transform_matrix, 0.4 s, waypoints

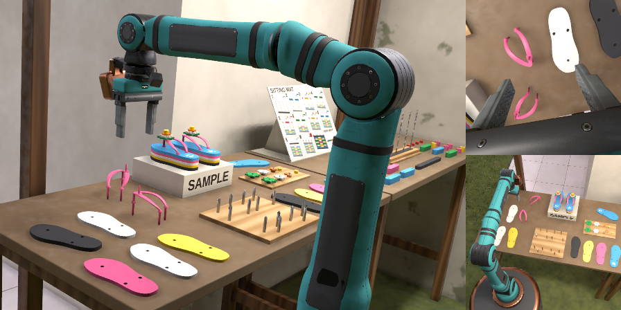R 545 196 235, 0 -1 -100, -26 96 -1, 76. Camera -636 732 526, 80 -55 -25, -54 -83 11
matrix: -0.965 -0.264 -0.002 0.545 -0.264 0.965 -0.006 0.196 0.004 -0.005 -1.000 0.235; gripper: 0.076

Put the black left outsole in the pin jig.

matrix: -0.891 -0.455 0.000 0.512 -0.455 0.891 0.002 0.280 -0.001 0.002 -1.000 0.134
